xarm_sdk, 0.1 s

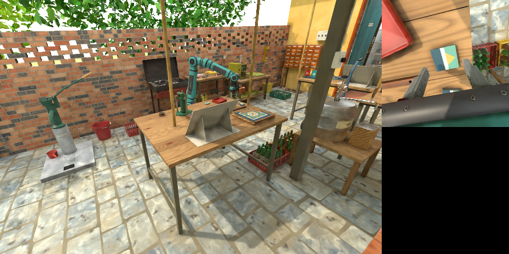R 274 -568 63, 0 0 -100, 99 -10 0, 68. Base. Camera -1317 -1858 697, 52 72 -45, 79 -61 -5
arm.set_servo_cartesian([274.5, -567.8, 62.7, -179.9, -0.1, 84.2])
arm.set_gripper_position(526)
base.move(0.0, 0.0, 0.0)

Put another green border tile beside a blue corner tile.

arm.set_servo_cartesian([274.0, -567.8, 50.5, -180.0, -0.1, 84.2])
base.move(0.2, 0.0, 0.0)
